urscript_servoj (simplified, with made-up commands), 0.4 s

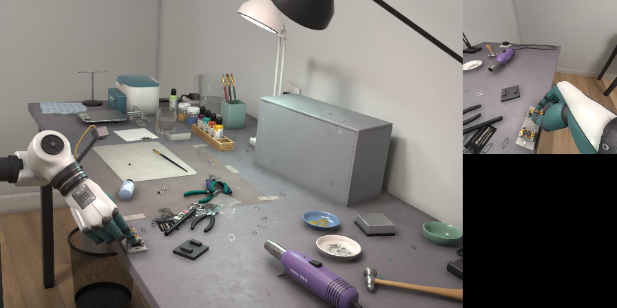R joints -19 30 108 -21 -60 124, 391 -453 781, 61 4 -79, 6 -100 0, 1, tips 16 35 125, 16 58 126, 6 44 69, -10 41 60, -21 40 55. Torso joints 328. Base. Camera 146 -1447 1313, 39 86 -33, 92 -38 8
servoj([-0.3287, 0.5200, 1.8777, -0.3588, -1.0463, 2.1705])
rq_move(253)
set_thumb([0.016, 0.035, 0.125])
set_index([0.016, 0.058, 0.126])
set_middle([0.006, 0.044, 0.069])
set_ring([-0.010, 0.041, 0.060])
set_little([-0.021, 0.040, 0.055])
set_torso([0.328])
set_base([0.000, 0.000, 0.0000])

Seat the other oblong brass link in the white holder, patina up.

servoj([-0.2768, 0.4756, 1.8275, -0.3666, -1.0464, 2.1257])
rq_move(255)
set_thumb([0.017, 0.041, 0.124])
set_index([0.017, 0.052, 0.124])
set_ring([-0.010, 0.041, 0.061])
set_base([0.000, 0.000, 0.0001])
